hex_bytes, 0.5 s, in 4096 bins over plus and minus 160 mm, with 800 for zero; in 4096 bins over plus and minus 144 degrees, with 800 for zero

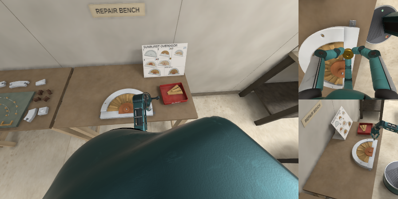R -29 774 370, 1 100 0, -37 0 -93, 22, tips 0 -20 151, 17 10 150, -16 9 150. Base. Head -37 61. Camera 1720, 0 87 49, 100 0 0

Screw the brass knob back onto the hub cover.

2DD9AF83D8018006E5C70800800800800800800800800800800800800800800
